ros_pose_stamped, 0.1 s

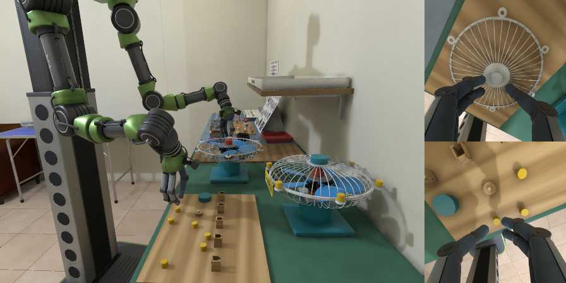R 483 -268 58, 0 0 -100, -17 -98 0, 21, tips 0 -20 145, 12 19 147, -12 19 147. L 520 344 99, 0 0 -100, 65 -76 0, 33, tips 0 25 146, 12 -24 146, -12 -25 147. Base. Camera 764 -911 407, -24 94 -25, 97 24 -3
right_pose: {position: {x: 0.4826, y: -0.2679, z: 0.0580}, orientation: {x: 0.996, y: -0.087, z: -0.001, w: 0.000}}
right_gripper: {position: 0.0213}
right_thumb: {thumb_x: 0.0000, thumb_y: -0.0195, thumb_z: 0.1453}
right_index: {index_x: 0.0115, index_y: 0.0189, index_z: 0.1467}
right_middle: {middle_x: -0.0115, middle_y: 0.0187, middle_z: 0.1466}
left_pose: {position: {x: 0.5197, y: 0.3444, z: 0.0988}, orientation: {x: 0.939, y: 0.343, z: 0.000, w: 0.001}}
left_gripper: {position: 0.0327}
left_thumb: {thumb_x: 0.0000, thumb_y: 0.0253, thumb_z: 0.1457}
left_index: {index_x: 0.0115, index_y: -0.0244, index_z: 0.1464}
left_middle: {middle_x: -0.0115, middle_y: -0.0246, middle_z: 0.1467}
base: {forward: 0.0000, left: 0.0000, turn_left: 0.000}

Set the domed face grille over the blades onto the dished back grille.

right_pose: {position: {x: 0.4827, y: -0.2679, z: 0.0581}, orientation: {x: 0.996, y: -0.087, z: -0.001, w: 0.000}}
right_gripper: {position: 0.0214}
right_thumb: {thumb_x: 0.0000, thumb_y: -0.0198, thumb_z: 0.1454}
right_index: {index_x: 0.0115, index_y: 0.0185, index_z: 0.1469}
right_middle: {middle_x: -0.0115, middle_y: 0.0189, middle_z: 0.1467}
left_pose: {position: {x: 0.5237, y: 0.3438, z: 0.0871}, orientation: {x: 0.939, y: 0.343, z: 0.000, w: 0.001}}
left_gripper: {position: 0.0329}
left_thumb: {thumb_x: 0.0000, thumb_y: 0.0250, thumb_z: 0.1457}
left_index: {index_x: 0.0115, index_y: -0.0245, index_z: 0.1463}
left_middle: {middle_x: -0.0115, middle_y: -0.0247, middle_z: 0.1467}
base: {forward: -0.0001, left: 0.0000, turn_left: 0.000}
